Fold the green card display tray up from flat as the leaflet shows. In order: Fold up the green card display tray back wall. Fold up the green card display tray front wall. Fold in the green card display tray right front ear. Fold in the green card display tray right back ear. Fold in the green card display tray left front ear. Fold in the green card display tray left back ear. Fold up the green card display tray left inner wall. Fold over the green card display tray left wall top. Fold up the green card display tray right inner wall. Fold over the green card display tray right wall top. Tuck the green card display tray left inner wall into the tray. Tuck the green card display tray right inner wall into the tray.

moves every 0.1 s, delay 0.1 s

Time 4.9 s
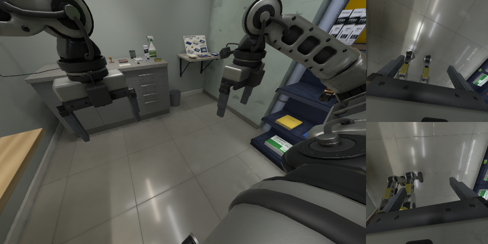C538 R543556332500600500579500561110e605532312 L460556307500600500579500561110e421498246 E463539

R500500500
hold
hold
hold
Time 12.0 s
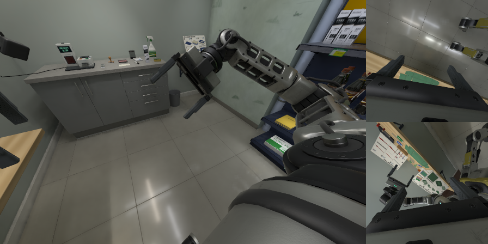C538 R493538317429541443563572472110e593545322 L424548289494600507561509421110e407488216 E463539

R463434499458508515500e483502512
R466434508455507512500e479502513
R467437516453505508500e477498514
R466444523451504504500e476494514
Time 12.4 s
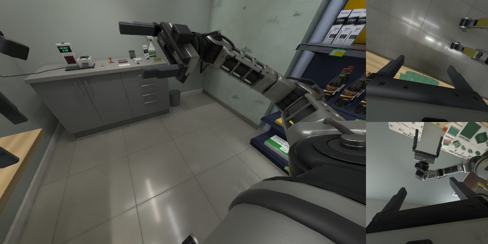C538 R476510318419486443546547424110e585547328 L424547289494600507561509421110e407488216 E463539

R464454529450504499500e475493513
R462466533450503495500e474492512
R459479534450503491500e474488511
R455494532450503486500e474483510
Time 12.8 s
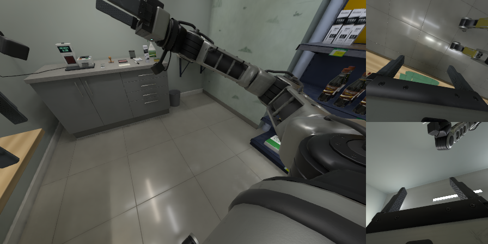C538 R460492331415456470542479412110e573543334 L424547289494600507561509421110e407488216 E463539

R453508528451502483500e475481509
R454521521454503480500
R458532514458504476500
R464541506461505474500e478473502
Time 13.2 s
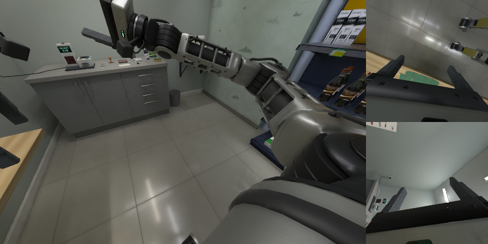C538 R439498341404473501523416451110e562536337 L424548289494600507561509421110e407488216 E463539

R472546499464507472500
R481550494468508470500e481471498
R492549490471509470500e484467495
R503549487474511469500e486467493
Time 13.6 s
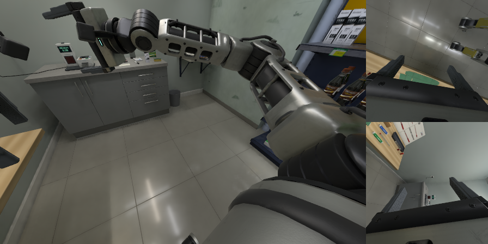C538 R428518340403521514479402501110e553523337 L424547289494600507561509421110e407488216 E463539

R513547487478512469500e487468491
R521541486481512470500e489469489
R527535486483513471500e490471488
R531529486485514473500e491473488
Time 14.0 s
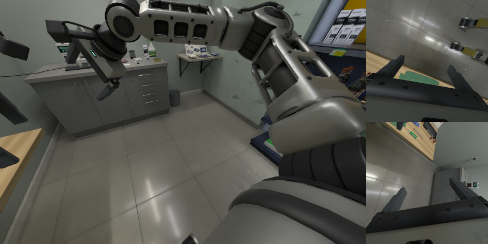C538 R435537334427566515442427537110e547509333 L424547289494600507561509421110e407488216 E463539

R534523487487514475500e492476488
R535517487489513476500e493478487
R534511488491512478500e494479487
R532506489493511481500e495482488
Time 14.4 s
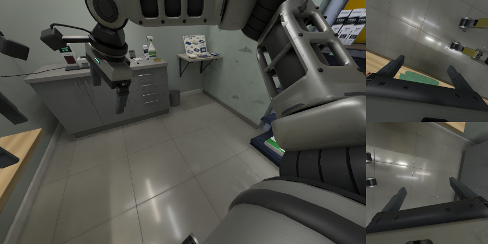C538 R450547329460591513431461562110e544498328 L424547289494600507561509421110e407488216 E463539

R529503490494510483500e496484489
R526501491495509486500e497487490
R521499492496508488500e498489491
R517499493497506490500e498492493
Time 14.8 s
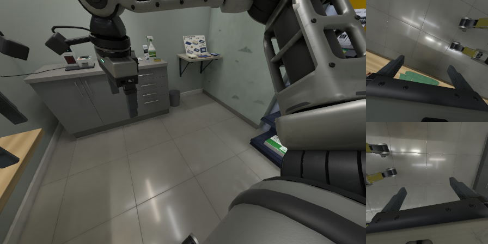C538 R463548325485598509435483574110e543491323 L424547289494600507561509421110e407488216 E463539

R512499495498505493500e498494495
R508499497498503496500e499496497
R504499499499501498500
hold
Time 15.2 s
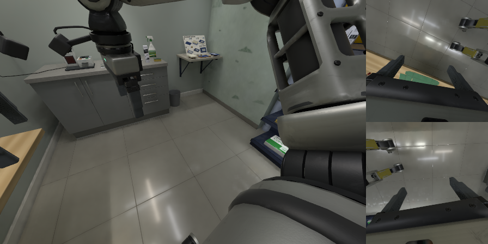C538 R468547323494600507439491579110e543488321 L424547289494600507561509421110e407488216 E463539

hold
E502500
E519501
E548502
E581503
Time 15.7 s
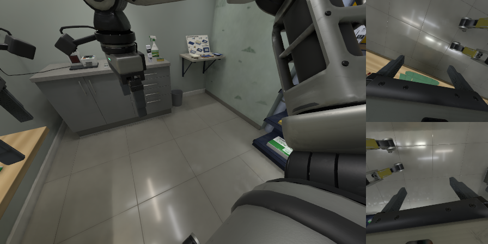C538 R472547324495600507442491581110e547488319 L427547292495600508558509419110e407488220 E465539

E604504
E611504
E597504
E566502
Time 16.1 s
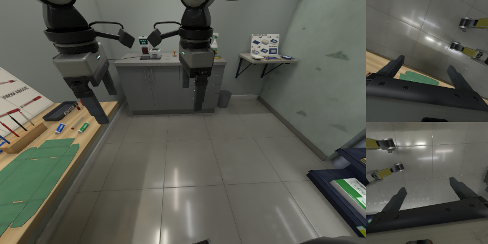C539 R515547329498600509482491598110e581488293 L461547319498600509518509402110e412487262 E490540

hold
hold
hold
hold
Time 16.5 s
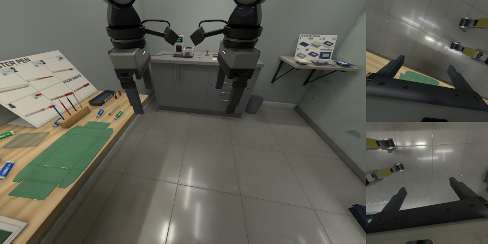C540 R532547326500600509499491600110e591488279 L477547325500600509501509400110e419487277 E500540

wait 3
B503500500
B511500500
B521500499
L500501502499500500500 B531500498
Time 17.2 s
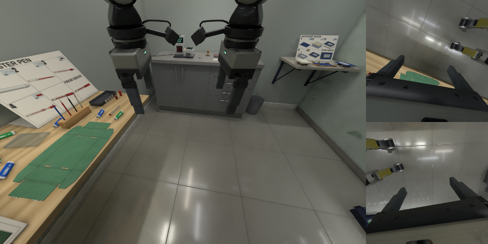C539 R532547326500600509499491600110e591488280 L477547326500600509501509400110e419487278 E500540

B540500498
B548500498
B555500497
B560500497
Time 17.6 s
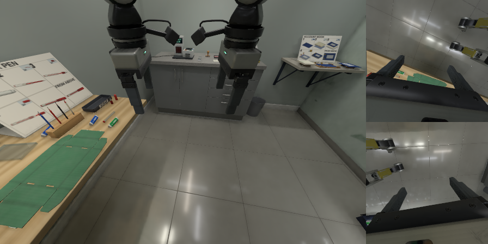C539 R532547326500600509499491600110e591488279 L477547325500600509501509400110e419487278 E500540

L500501501 B563500497
B565499497
B566499496
B566500496
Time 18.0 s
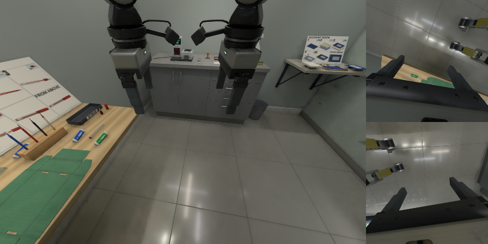C539 R532547326500600509499491600110e591488279 L477547325500600509501509400110e420487278 E500540

B564500497
B560500497
B554500497
B547500497
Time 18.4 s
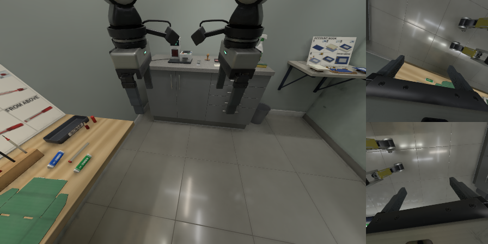C540 R532547326500600509499491600110e591488279 L477547325500600508501508400110e420487277 E500540

B540500498
B532500499
B523500499
B513500499
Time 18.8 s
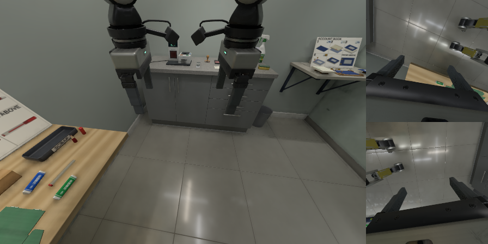C540 R532547326500600508499492600110e591488279 L477547325500600508501508400110e419487277 E500540

B504500501
B500500505
B499500512
B500500519
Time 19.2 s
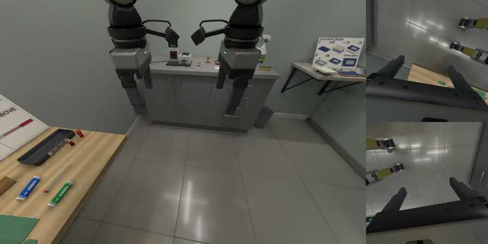C539 R532547326500600509499491600110e591488279 L477547325500600509501509400110e419488278 E500540

B500500526
R499500500 L499500500 B501500533
B501500539
B500500545
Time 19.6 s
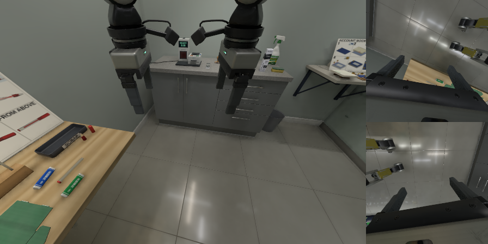C539 R532547326500600509499491600110e590488281 L477547325500600509501509400110e418488276 E500540

B500500550
B500500556
R499500500 B500500561
L499500500500499500500 B500500566
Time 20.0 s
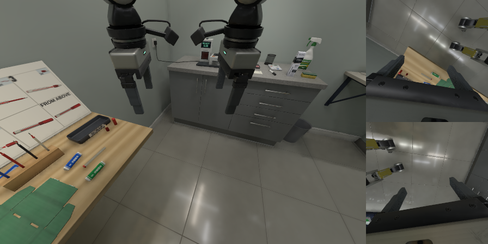C540 R532547326500600509499491600110e591488279 L477547325500600509501509400110e419488278 E500540

B500500570
B500500573
B500500575
B500500578
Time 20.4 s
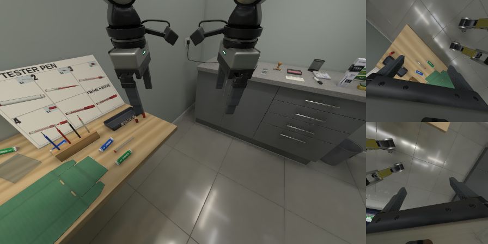C540 R532547326500600509499491600110e590488279 L477547325500600509502509400110e419488277 E500540

B500500580
B500500582
B500500582
B500500582
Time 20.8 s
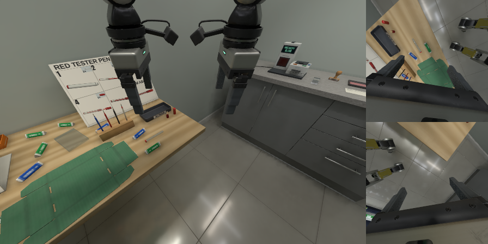C540 R532547326500600509499491600110e590487279 L477547325500600509502509400110e419487277 E500540

R500500500 B500500581
B500500580
B500500579
B500500576
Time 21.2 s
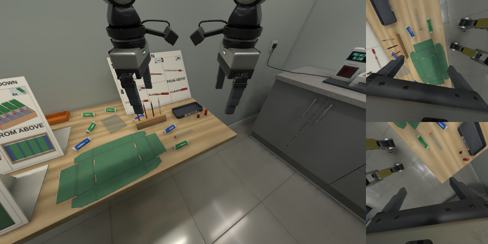C540 R532547326500600509499491600110e590488279 L477547325500600509502509400110e419487277 E500540

B500500573
B500500570
B500500566
B500500561
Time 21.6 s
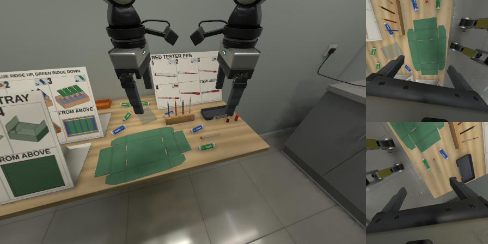C540 R532547326500600509499491600110e590488279 L477547325500600509502509400110e419488277 E500540

B500500556
B500500551
B500500545
L501500500 B500500539
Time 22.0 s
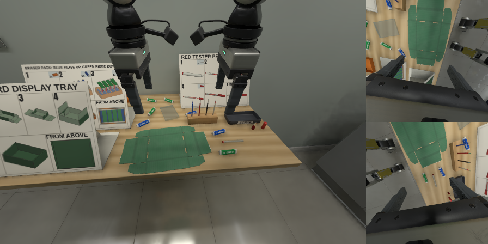C540 R532547326500600509499491600110e590488279 L477547325500600509502509400110e419488277 E500540

R501500500 B500500533
B500500526
B500500519
B500500513
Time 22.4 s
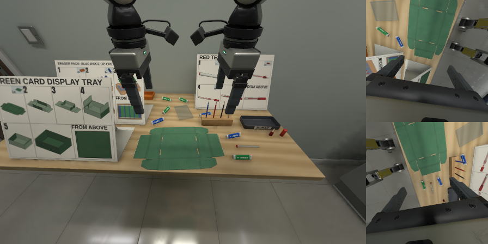C540 R532547326500600509499491600110e591488279 L477547325500600509502509400110e419487278 E500540

R501500500 L501500500500501500500
hold
hold
hold
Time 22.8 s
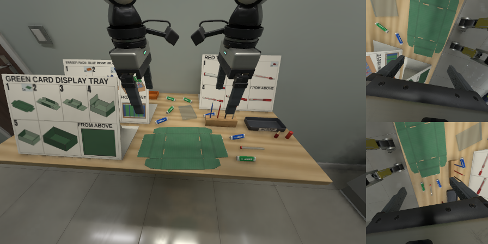C540 R532547326500600509499491600110e591488279 L477547325500600509501509400110e419488278 E500540

hold
R494517491499500500460 L508520506499500496460
R488534482498500500460 L516540511498500492460
R486540480498500500460e495505508 L518548514497501490460e502523520
